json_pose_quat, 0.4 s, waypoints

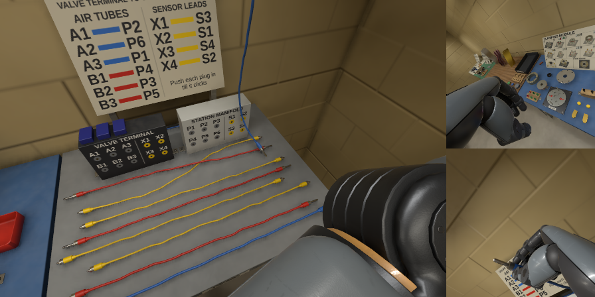R 468 -372 616, 48 87 -13, 87 -49 -4, 6, tips 15 35 124, 24 56 126, 6 59 125, -14 43 56. L 247 524 509, 0 1 -100, -68 -73 -1, 22, tips 16 -28 124, 25 -66 124, 6 -66 124, -13 -40 66. Base. Head -35 48. Camera 114 -45 614, 55 -38 -74, -57 -82 0
{"right": {"position": [0.468, -0.372, 0.616], "rotation": [0.346, -0.655, -0.367, -0.562], "gripper": 0.006, "thumb": [0.015, 0.035, 0.124], "index": [0.024, 0.056, 0.126], "middle": [0.006, 0.059, 0.125], "ring": [-0.014, 0.043, 0.056]}, "left": {"position": [0.247, 0.524, 0.509], "rotation": [0.007, -0.930, 0.368, 0.001], "gripper": 0.022, "thumb": [0.016, -0.028, 0.124], "index": [0.025, -0.066, 0.124], "middle": [0.006, -0.066, 0.124], "ring": [-0.013, -0.040, 0.066]}, "base": [0.000, 0.000, 0.000], "head": [-0.610, 0.839]}

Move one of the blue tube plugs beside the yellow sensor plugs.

{"right": {"position": [0.488, -0.286, 0.577], "rotation": [0.368, -0.645, -0.425, -0.517], "gripper": 0.000, "thumb": [0.019, 0.061, 0.114], "index": [0.023, 0.041, 0.120], "middle": [0.006, 0.046, 0.119], "ring": [-0.013, 0.042, 0.057]}, "left": {"middle": [0.006, -0.066, 0.125]}}
